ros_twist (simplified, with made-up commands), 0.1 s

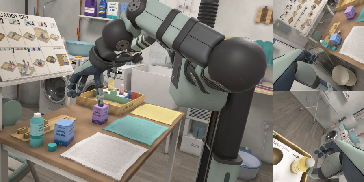R 418 -729 139, 1 -6 -100, 73 -68 5, 39, tips 13 14 104, 20 65 106, 5 65 105, -8 34 55. L 409 275 285, 0 0 -100, -76 64 0, 81, tips 13 10 103, 18 -89 104, 3 -89 105, -11 -90 102. Base. Camera 309 889 480, -4 -97 -25, -99 1 12

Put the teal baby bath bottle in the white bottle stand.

right_twist: {linear: {x: 0.016, y: 0.089, z: 0.083}, angular: {x: 0.18, y: 0.05, z: 0.09}}
right_gripper: {position: 0.041}
right_thumb: {thumb_x: 0.000, thumb_y: 0.000, thumb_z: 0.000}
right_index: {index_x: 0.001, index_y: 0.013, index_z: 0.000}
right_middle: {middle_x: 0.000, middle_y: 0.000, middle_z: 0.000}
right_ring: {ring_x: 0.000, ring_y: 0.000, ring_z: 0.000}
left_twist: {linear: {x: 0.000, y: 0.000, z: 0.000}, angular: {x: 0.00, y: 0.00, z: 0.00}}
left_gripper: {position: 0.081}
left_thumb: {thumb_x: 0.000, thumb_y: 0.000, thumb_z: 0.000}
left_index: {index_x: 0.000, index_y: 0.000, index_z: 0.000}
left_middle: {middle_x: 0.000, middle_y: 0.000, middle_z: 0.000}
left_ring: {ring_x: 0.000, ring_y: 0.000, ring_z: 0.000}
cmd_vel: {linear: {x: 0.000, y: 0.000}, angular: {z: 0.00}}
